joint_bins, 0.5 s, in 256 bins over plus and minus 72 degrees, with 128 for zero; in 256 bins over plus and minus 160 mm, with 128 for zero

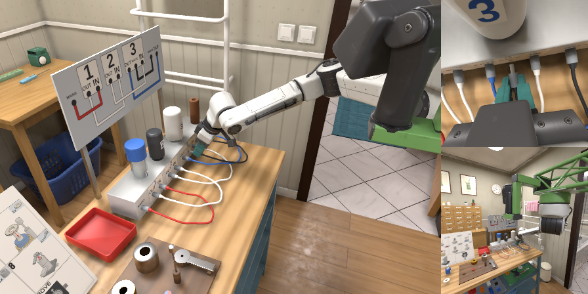R joints 63 77 -112 93 55 -50 45, 930 -203 48, 43 0 -90, -1 -100 0, 14. Torso joints 453. Base. Camera 519 604 712, 30 -75 -58, -93 -37 0

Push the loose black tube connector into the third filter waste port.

124 128 128 122 129 131 127 0 129 128 128 128
